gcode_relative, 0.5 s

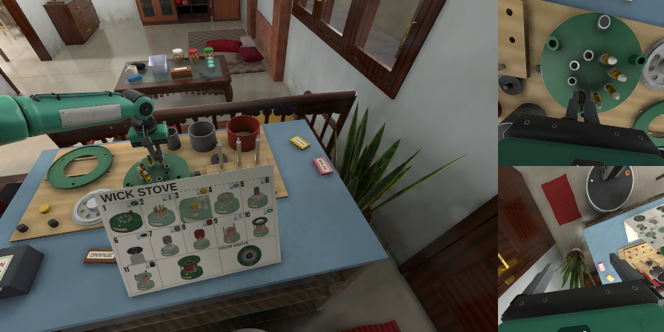R 389 -427 543, 0 0 -100, 0 100 0, 110. L 696 316 121, 1 0 -100, -19 98 0, 11. Base. Head 0 47. Camera 134 -1 678, 68 0 -73, 0 -100 0

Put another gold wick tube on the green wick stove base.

T2 G91 G1 X0.1 Y0.1 Z-0.3 A0.0 B0.1 C0.0 S25.5
